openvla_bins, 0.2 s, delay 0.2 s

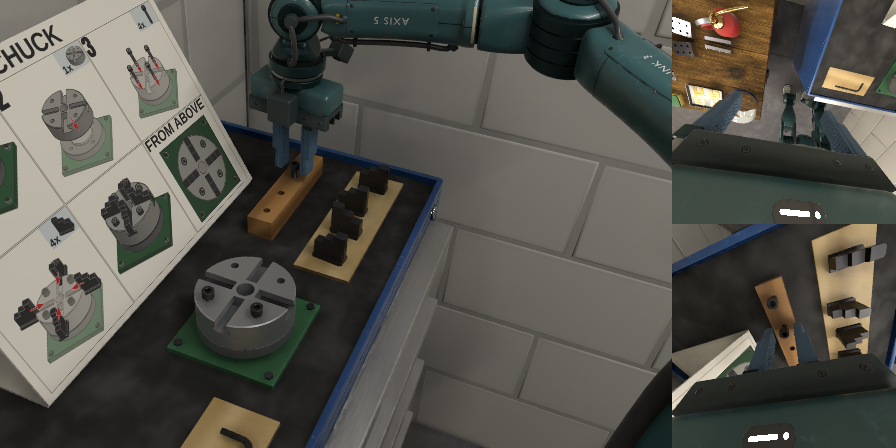R -56 -85 893, -7 78 62, 89 33 -32, 27. L -184 144 229, -6 78 63, 38 -56 73, 110. Base. Camera 552, 6 -78 -63

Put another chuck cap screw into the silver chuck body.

128 128 128 128 128 128 0 128 128 128 128 128 128 255 128 128 128
